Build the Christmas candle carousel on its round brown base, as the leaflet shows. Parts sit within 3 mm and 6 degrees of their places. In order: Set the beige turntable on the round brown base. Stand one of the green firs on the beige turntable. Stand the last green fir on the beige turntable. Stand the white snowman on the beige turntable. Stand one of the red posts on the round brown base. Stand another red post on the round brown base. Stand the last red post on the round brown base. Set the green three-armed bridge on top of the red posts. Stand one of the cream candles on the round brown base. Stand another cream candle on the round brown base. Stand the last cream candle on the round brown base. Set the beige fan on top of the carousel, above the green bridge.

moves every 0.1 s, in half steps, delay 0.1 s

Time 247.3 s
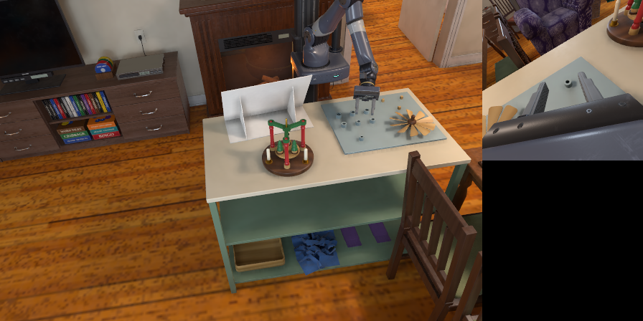C542 R620749592482548414402500520056e612648680

R603496514502462499500
R609496516502462499500
R614500517502464499500
R614502517503466501500
R606504510502472499500
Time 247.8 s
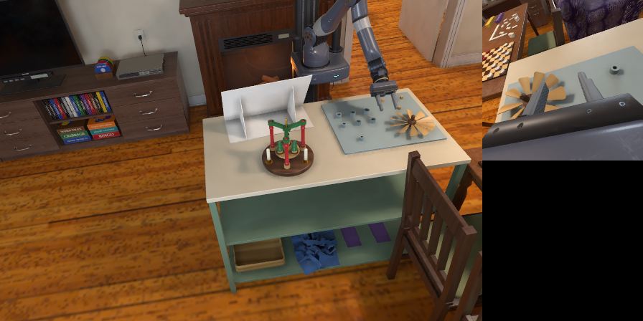C542 R647749595510549413401500489056e617648683

R591508505500480500500
R561512499500486500500
R535514492
R512508493500496500500
hold
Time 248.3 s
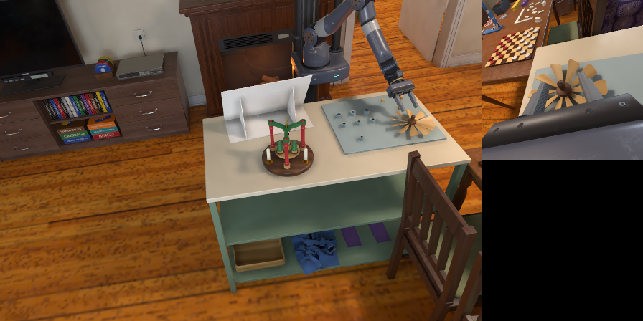C542 R668752596524550417404500472056e625653682

hold
hold
hold
R496498500
hold
R496498500
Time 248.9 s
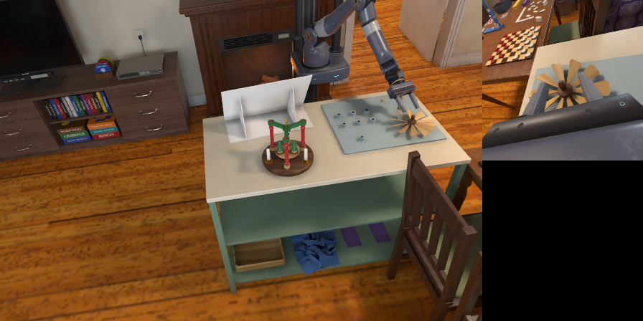C542 R669753595525550417404500471056e625653682

hold
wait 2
R507516496
R515534490
R514538483
R509530479499500498478
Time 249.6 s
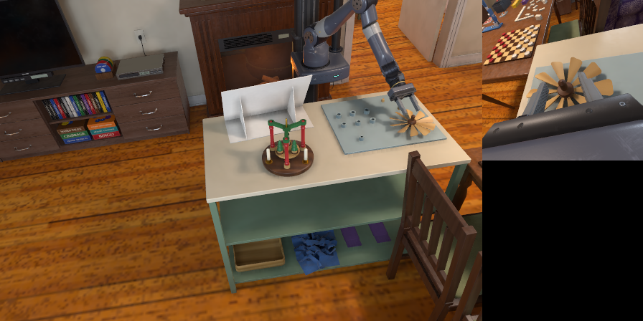C542 R671758594525550417404499471056e627658679

R506520481
R502514487
hold
hold
hold
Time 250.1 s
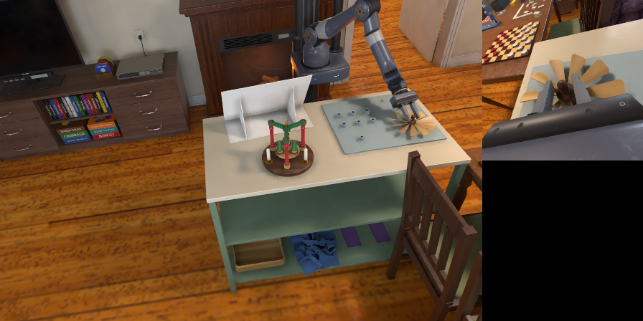C542 R672762590525550417404500471034e629662676

R498498501500500500466
hold
hold
hold
hold
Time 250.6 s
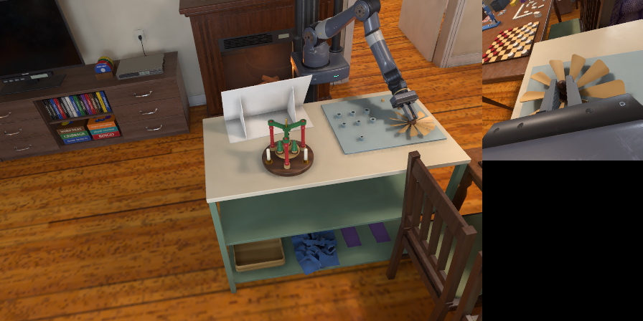C542 R672762590525550417404500471015e629662676

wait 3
R498488501
R498474501
R497458504
R495442503
R480428497
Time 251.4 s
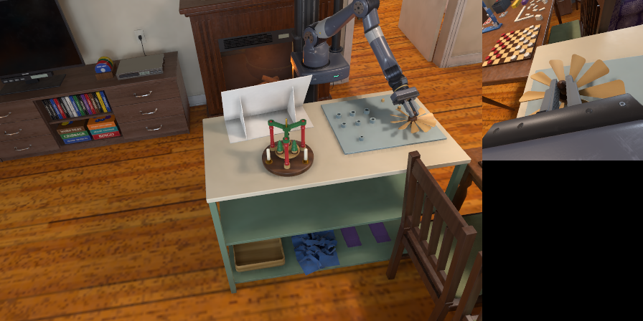C542 R672756590525550417404500471015e627659678

R461422492
R437428484500506500500
R416438480500512500500
R406446478500518500500
R403450478500522500500
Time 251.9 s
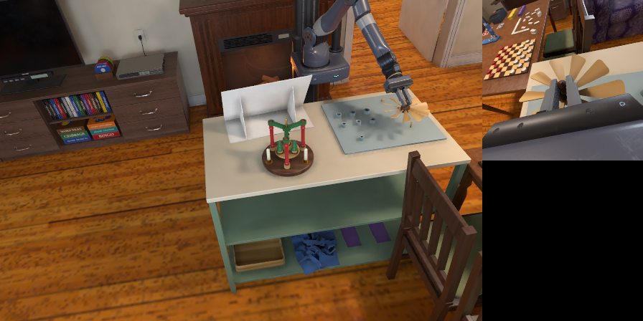C542 R657738586520550416403500477015e616647683

R401454477500524500500
R396456477500526500500
R394458478500530500500
R394460478500532500500
R394462478500534500500
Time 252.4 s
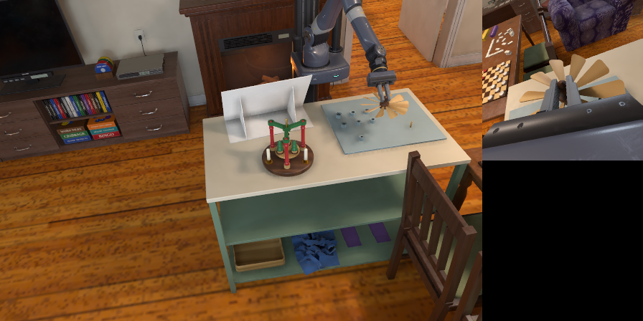C542 R630726579499550413400500501015e605640687

R394464478500534500500
R396464477500532500500
R394466478500532500500
R395468480500530500500
R395468480498530501500
